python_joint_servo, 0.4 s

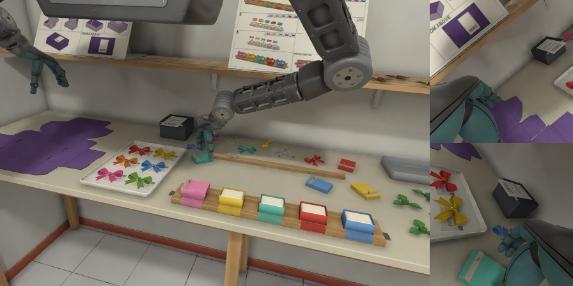R joints 40 36 -100 103 3 -41 57, 333 -21 42, 0 -1 -100, 68 73 0, 64, tips 15 8 124, 24 86 126, 6 86 125, -10 40 66. L joints -61 0 58 138 72 -63 -42, 145 475 248, 1 -1 -100, -100 2 -1, 96, tips 15 12 123, 21 -106 124, 4 -106 125, -13 -107 122. Torso joints 527. Base. Camera -491 -363 476, 85 32 -41, 37 -93 5
right.servo_j([0.692, 0.626, -1.744, 1.800, 0.061, -0.708, 0.987])
right.gripper.move(0.064)
right.move_thumb(0.015, 0.008, 0.124)
right.move_index(0.024, 0.086, 0.126)
right.move_middle(0.006, 0.086, 0.125)
right.move_ring(-0.010, 0.040, 0.066)
left.servo_j([-1.067, -0.005, 1.008, 2.401, 1.256, -1.096, -0.728])
left.gripper.move(0.096)
left.move_thumb(0.015, 0.012, 0.123)
left.move_index(0.021, -0.106, 0.124)
left.move_middle(0.004, -0.106, 0.125)
left.move_ring(-0.013, -0.107, 0.122)
torso.move(0.527)
base.move(0.000, 0.000, 0.000)

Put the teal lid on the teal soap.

right.servo_j([0.667, 0.612, -1.740, 1.788, 0.035, -0.714, 0.998])
right.move_index(0.024, 0.086, 0.125)
